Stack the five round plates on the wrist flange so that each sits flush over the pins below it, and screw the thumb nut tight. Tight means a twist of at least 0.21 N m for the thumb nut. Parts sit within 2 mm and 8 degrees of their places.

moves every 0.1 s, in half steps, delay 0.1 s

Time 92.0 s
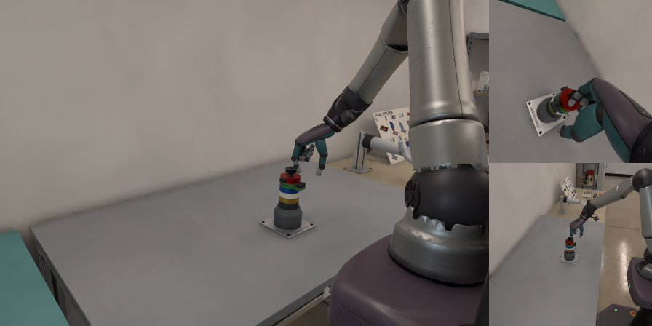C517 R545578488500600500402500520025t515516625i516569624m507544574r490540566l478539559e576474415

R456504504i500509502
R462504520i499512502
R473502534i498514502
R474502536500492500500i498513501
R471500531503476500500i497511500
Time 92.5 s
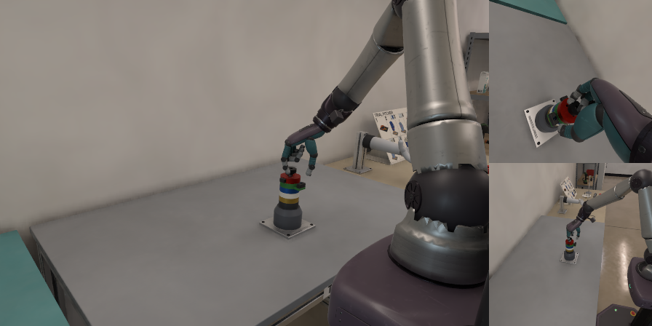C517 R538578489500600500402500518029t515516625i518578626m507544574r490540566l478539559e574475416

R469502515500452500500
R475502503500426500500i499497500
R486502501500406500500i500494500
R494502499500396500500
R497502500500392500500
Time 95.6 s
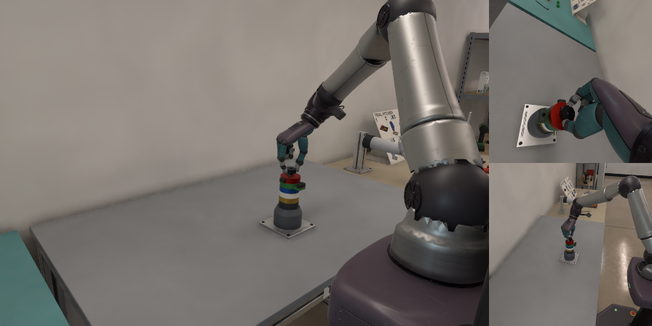C517 R534578492500600499403500477011t511527624i517563625m507544568r491540560l479540554e573483427

R499500498500560500500i504471487m500500497r499501497l500501498
R499500498500536500500
Rt511533487m500501498l500501498
hold
Rt512533487m500501499r500502499
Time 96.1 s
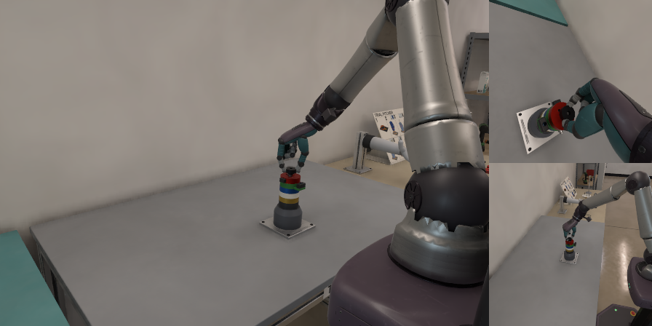C517 R534578492500600499401500515011t511527624i517563625m507544564r490541557l478542552e573477420

hold
hold
hold
Rt513533487
R499500498
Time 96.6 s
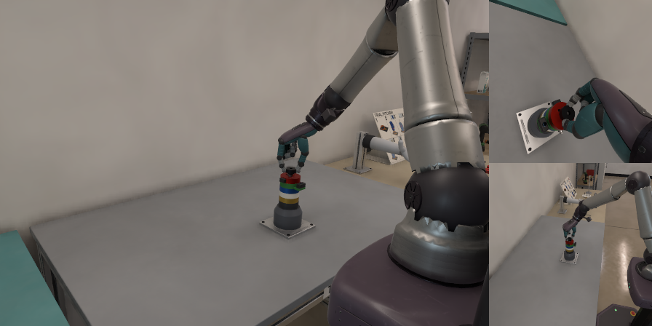C517 R534578492500600500401500515012t512527624i517563625m507545563r490543556l478542551e573477419

hold
hold
R499500498500516500500
R499500498500534500500t513533487i504472488
R498500497500556500500
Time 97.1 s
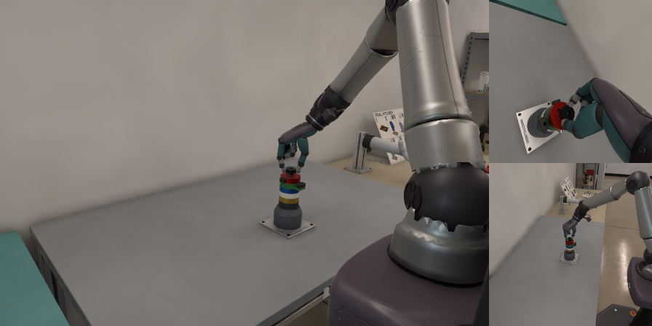C517 R534578493500600500401500517012t513527624i517564625m507545563r490543556l478542551e573477419

R499500498502572499500
R499500498502584499500
R499500498502588499500
R500500497500584500500
R499498498500574500500
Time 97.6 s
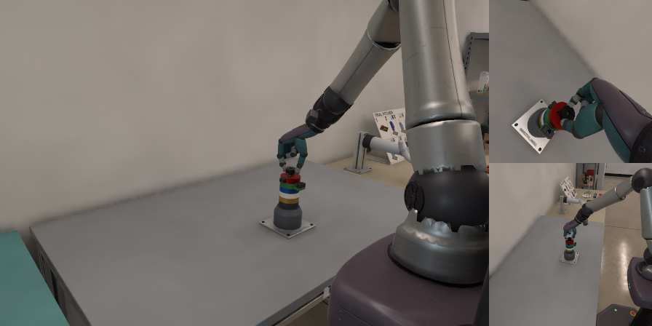C517 R534578493500600500419500558012t514527625i515564625m507545563r490543556l478542551e569472411

R500498500500552500500
Rt515533486
hold
hold
R499502498500500500500
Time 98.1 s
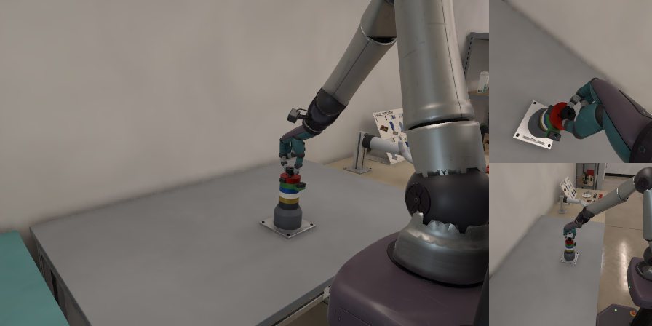C517 R534578492499600499441500581012t511527624i515564625m507545563r490543556l478542551e565470405

Rt517534486
hold
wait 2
R499500498t513528491i504477492
R499498498t506511498i501491498
Rt500499500i499501500
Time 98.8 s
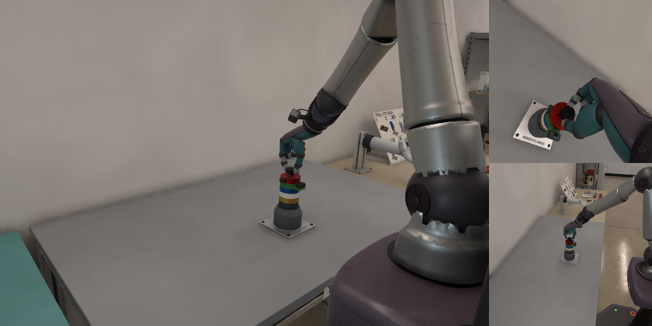C517 R534578493499600499440500580013t512527624i516564626m507545563r490543556l478542551e565470406

R496496498t500497500i499503500
Rt500495499i499504499
Rt502486499i500514499m500499505r500498503l500499501
Rt502485499i499517499m500498507r500498506l501498505
Rt503490500i500512500m500498508r500500505l500498504
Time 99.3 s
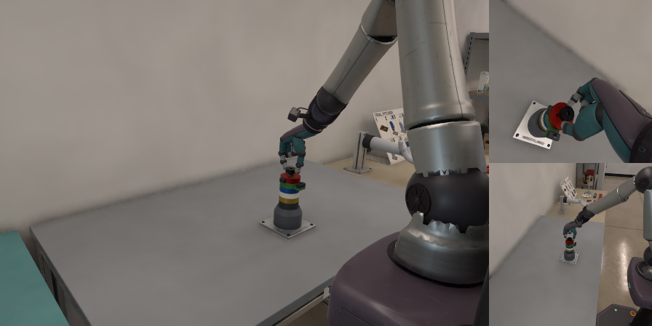C517 R534577493499600499441500581022t512520624i515571625m507545564r490542556l478542551e565469405

Ri500504500m500500506r500500503l501498506
Rt501500501m500501504r500500502
Rm499501503r500500502l501499504
Rr500500502l500500502
Rt500501500r500500502
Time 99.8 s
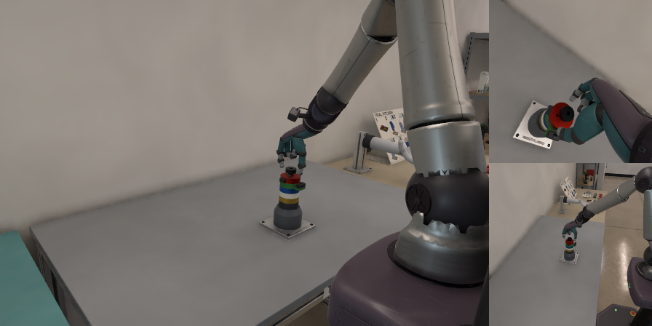C517 R534577492499600499441500581037t515511625i515582625m506544574r490541563l479539559e565469405

R497504500
Rr500499501
Rr500499501
hold
Rr500500501
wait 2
R497486500500498500500t500493500i500507500
R499470498
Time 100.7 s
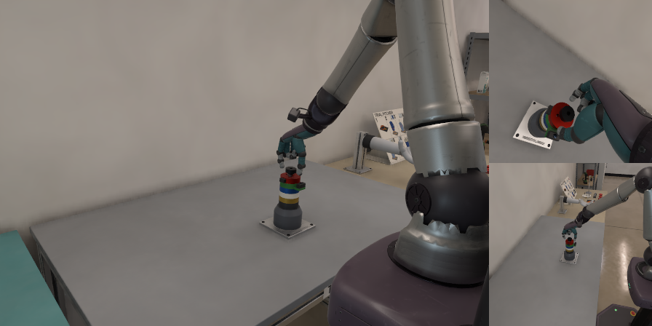C517 R534577493499600499441500581036t515512624i515582625m506544574r490540566l479539559e565470405

R500446493
R502432482
R509424461
R517426441
R524436421
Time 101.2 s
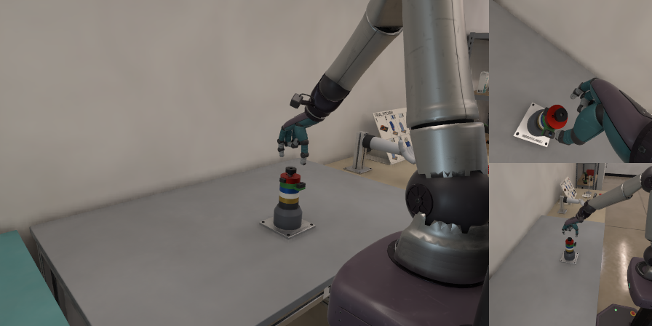C517 R535567490499600500441500580047t515505624i515589625m506544574r490540566l479539559e565467397

R528450408
R527466411
R522480425
R514492451
hold
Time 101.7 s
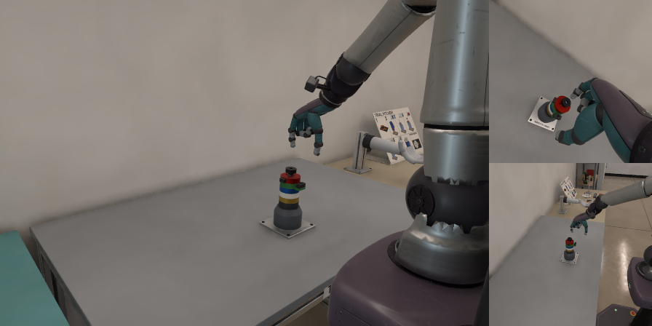C517 R540557474499600500441499581047t515504624i515589625m506544574r490540566l479539559e571462378

hold
hold
hold
hold
hold
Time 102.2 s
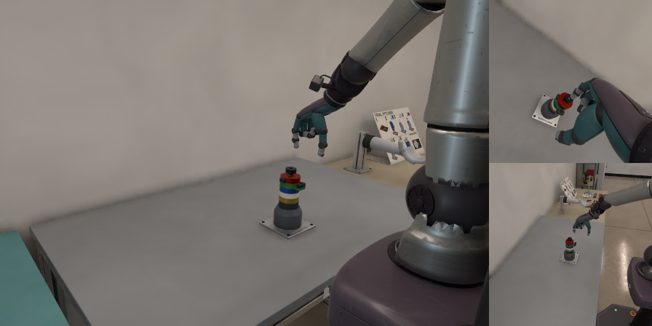C517 R542557471499600499441500580047t515504624i515589625m506544574r490540566l479539559e573462375

hold
hold
hold
hold
hold
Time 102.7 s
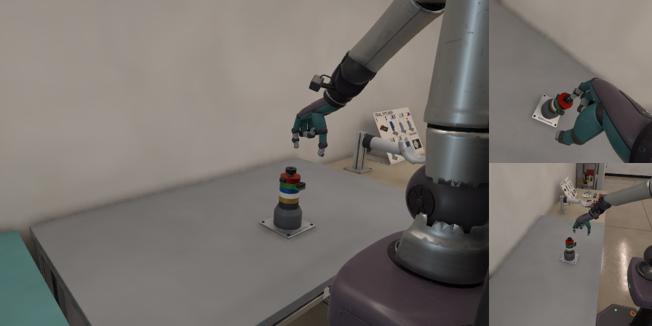C517 R542557471499600499441500580047t515504624i515589625m506544574r490540566l479539559e573462375

done
